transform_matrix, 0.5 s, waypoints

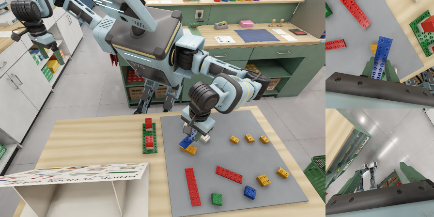R 434 -313 220, 0 0 -100, 0 -100 0, 110. L 425 433 94, 1 0 -100, -30 -95 0, 31. Base. Camera 789 495 625, -60 -33 -73, -49 87 0
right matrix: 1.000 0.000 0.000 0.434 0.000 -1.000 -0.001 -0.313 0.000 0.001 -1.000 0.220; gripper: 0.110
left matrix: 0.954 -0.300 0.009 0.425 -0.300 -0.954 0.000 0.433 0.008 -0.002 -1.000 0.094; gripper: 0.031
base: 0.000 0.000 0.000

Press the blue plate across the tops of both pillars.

right matrix: 1.000 0.000 0.000 0.434 0.000 -1.000 0.000 -0.313 0.000 0.000 -1.000 0.220
left matrix: 0.955 0.295 0.004 0.457 0.295 -0.955 0.003 0.302 0.005 -0.002 -1.000 0.097; gripper: 0.001
